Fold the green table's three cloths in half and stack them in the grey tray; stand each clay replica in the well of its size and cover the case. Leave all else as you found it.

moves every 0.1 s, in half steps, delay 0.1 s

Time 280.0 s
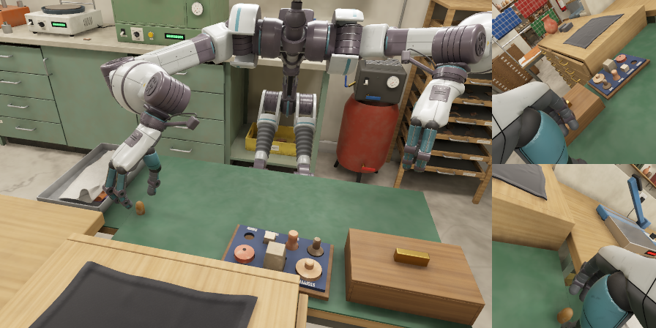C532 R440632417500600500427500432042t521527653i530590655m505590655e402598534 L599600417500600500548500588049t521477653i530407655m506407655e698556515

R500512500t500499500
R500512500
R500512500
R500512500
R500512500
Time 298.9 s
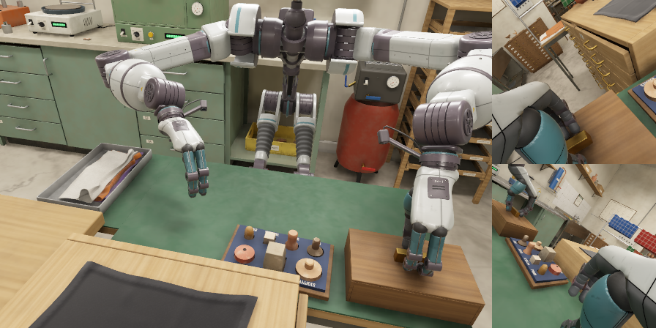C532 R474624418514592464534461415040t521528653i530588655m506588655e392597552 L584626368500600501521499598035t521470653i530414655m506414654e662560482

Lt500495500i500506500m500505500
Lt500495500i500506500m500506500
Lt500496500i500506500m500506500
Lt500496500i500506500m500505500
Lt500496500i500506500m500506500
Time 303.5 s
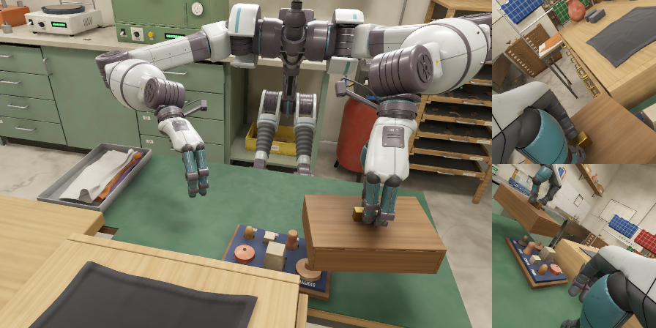C532 R474625418514592464534461414040t521528653i530588655m506588655e392597552 L557604373500600501521499598009t523458653i525428655m506430653e647548477

L455496508t504463484i504525490
L456498510i502526489
L456498510
L454498511t501463484i497527488
L455498508i489525487m501514493
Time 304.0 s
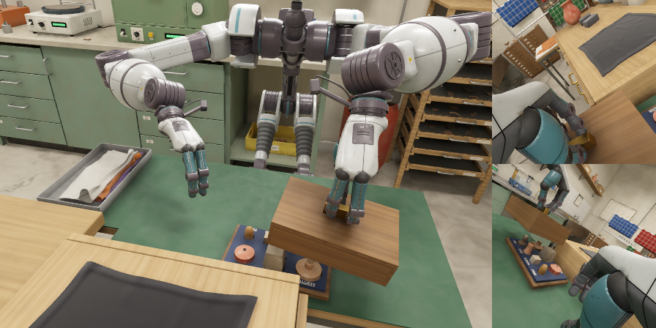C532 R474624418514592464534461414040t521528653i530588655m506588655e392596552 L546604375500600501521499598010t523459653i538431655m506425655e640548475

L455498508e471492494
L456498510t507463484i497524489e471492494
L456498510498500501500e472496493
L456500510e470496492
L457500507t508463483i495524488m501513494e471496494
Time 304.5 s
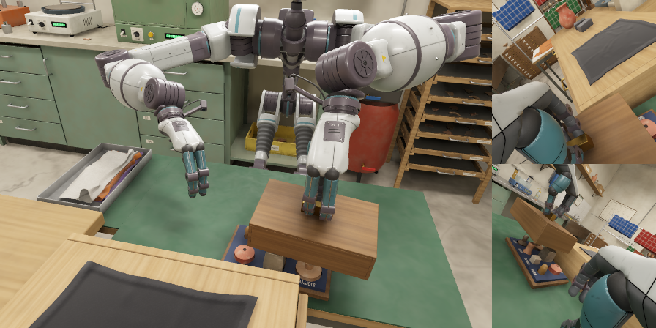C532 R474624418514592464534461415040t521528653i530588655m506588655e392596552 L535604377500600500521500598009t520458653i534430655m506426655e632546473

L458500509e471498494
L461502507e473500495
L465500505e473498495
L469502506e476498496
L476508505
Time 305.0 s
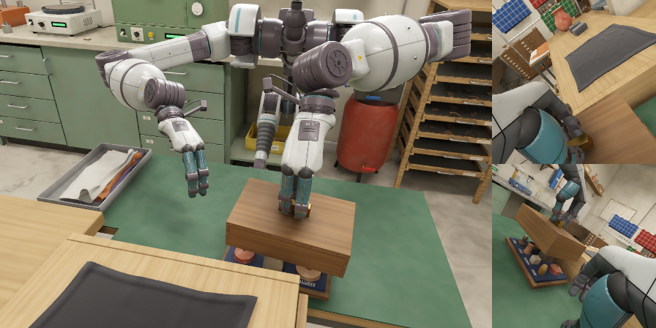C532 R474624418514592464534461414040t521528653i530588655m506588655e392596552 L525605379500600500521500598009t521458653i534430655m507426655e625546471

L482512504t509463484i495525488
L490512502
L494508501
L498502501
hold
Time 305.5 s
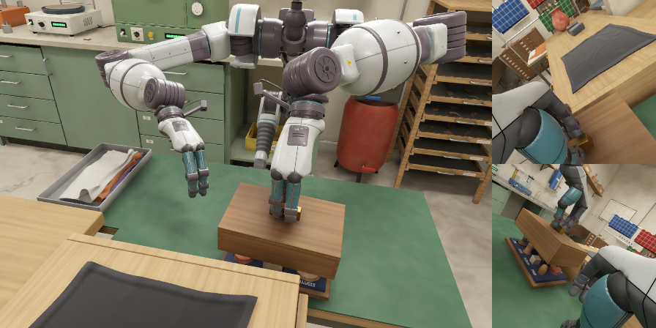C532 R474624418514592464534461415040t521528653i530588655m506588655e392596552 L522608379500600500521500598010t521458653i533430655m507427654e623547471

hold
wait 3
Lt510463483m500512495
hold
hold
L499498503
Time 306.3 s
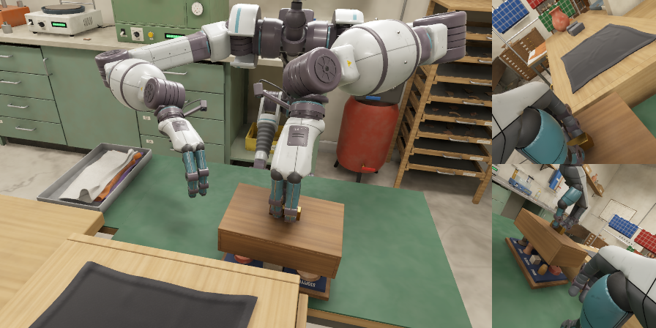C532 R474624418514592464534461415040t521528653i530588655m506588655e392596552 L522608379500600500521500598009t522458653i533429655m507427655e623547471

L499500503497500499500
L498502505
L497504508495500498500
L495504509493500499500
L496506506495500498500
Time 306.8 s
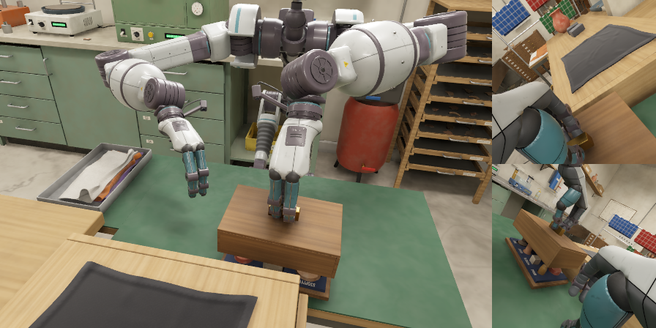C532 R474624418515592464534461415040t521528653i530588655m506588655e392596552 L522609380501600497521503598009t522458653i533429655m507427655e624547471

L499508503496500497500
L498510501
L498512501t510462483
L500510500
L501510502e500500500
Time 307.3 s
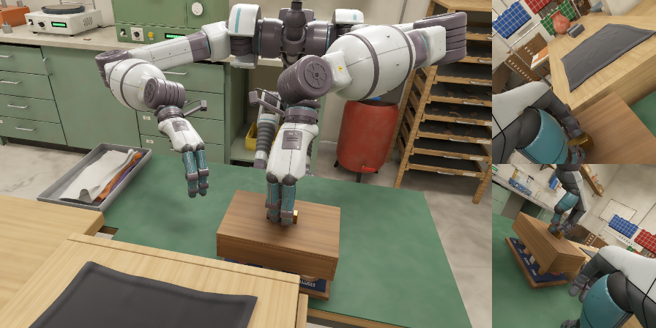C532 R474624418514592464534461415040t521528653i530588655m506588655e392596552 L521612380502600495521504598009t522458653i533429655m507427654e624548471

L501508502e497498499
L500508500e503502501
L500510500e499506498
L500510500e500502500
L498510501
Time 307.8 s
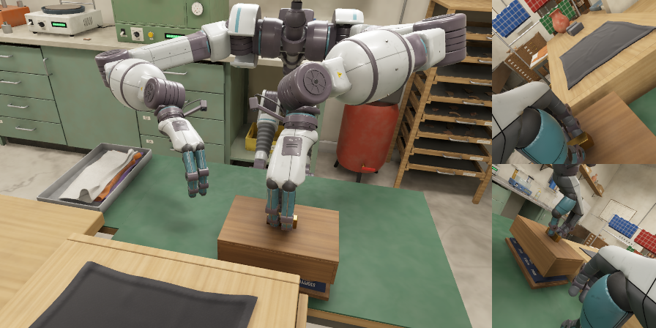C532 R474625418514592464534461414040t521528653i530588655m506588655e392597552 L521616381502600495521504598009t523458653i533429655m507428654e624549470

L500506500
L501510502
L501510502
L500508500
L500504500
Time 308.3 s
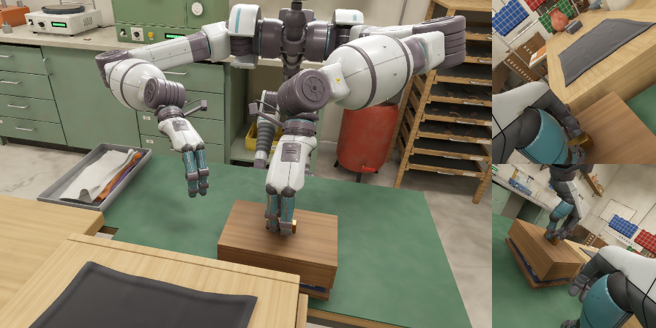C532 R474624418514592464534461415040t521528653i530588655m506588655e391596552 L521618381502600495521504598009t523458653i533429655m507428654e624550470

hold
hold
L500498500
Lt511462483i496527487
hold
hold
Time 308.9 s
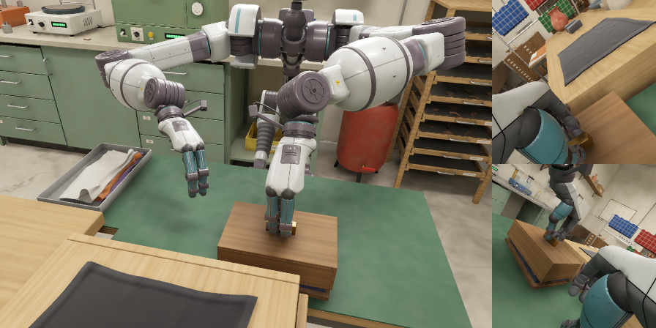C532 R474624418514592464534461415040t521528653i530588655m506588655e391596552 L521619380502600495521504598009t524458653i533429655m507428654e624551470

hold
hold
L501498502500502500500
hold
L501500502500504500500
L500500500500506500500
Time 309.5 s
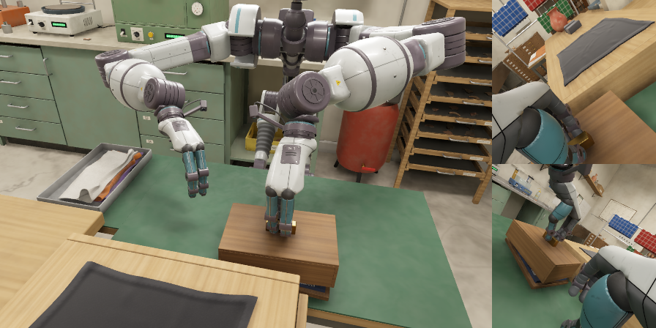C532 R474624418515592464534461415040t521528653i530588655m506588655e391596552 L521619381502600495522504597009t524458653i533429655m507429654e624551470

L502500499501506502500
L502498499499506503500
L501500502500506500500
L499500503500506500500
L499498503500506500500
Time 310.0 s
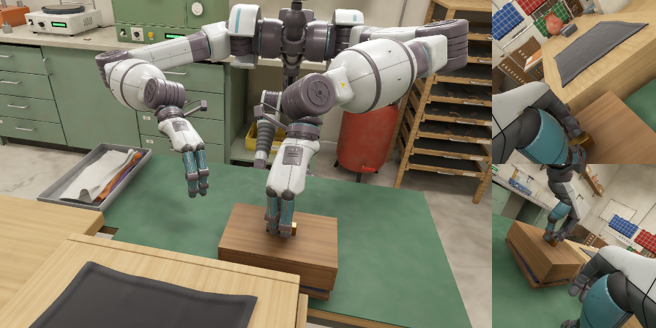C532 R474624418514592464534461415040t521528653i530588655m506588655e391596552 L522619380501600495527505596009t524458653i532429655m507429654e626552470

L500498500
L502498499
hold
Lt508462483m500509496
hold
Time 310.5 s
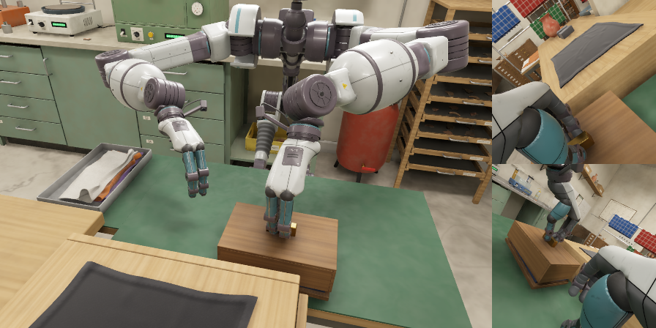C532 R474624418514592464534461415040t521528653i530588655m506588655e391596552 L522620380501600495530505595009t524458653i532429655m507429654e626552470

hold
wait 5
L501498502500502500500
hold
L501498502500504500500
L500498500
